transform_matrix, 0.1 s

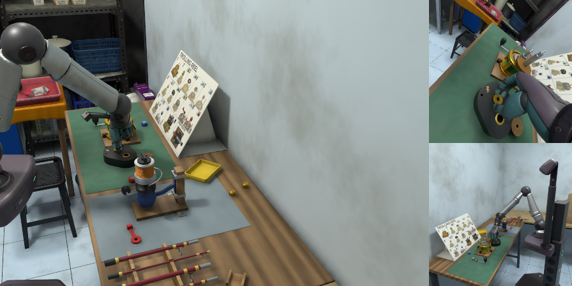R 383 279 45, 0 0 -100, -19 98 0, 18, tips 14 30 124, 25 63 126, 6 63 125, -10 40 60, -21 40 54. Base. Camera 639 -1053 794, 5 88 -48, 100 -5 3
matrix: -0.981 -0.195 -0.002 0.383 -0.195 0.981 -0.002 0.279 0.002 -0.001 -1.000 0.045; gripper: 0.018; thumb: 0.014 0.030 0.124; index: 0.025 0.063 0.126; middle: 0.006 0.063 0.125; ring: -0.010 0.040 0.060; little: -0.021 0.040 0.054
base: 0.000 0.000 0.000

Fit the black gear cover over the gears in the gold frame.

matrix: -0.981 -0.194 -0.001 0.384 -0.194 0.981 -0.005 0.278 0.002 -0.005 -1.000 0.049; gripper: 0.003; thumb: 0.018 0.058 0.113; index: 0.022 0.048 0.120; middle: 0.006 0.051 0.120; ring: -0.010 0.040 0.058; little: -0.021 0.040 0.053
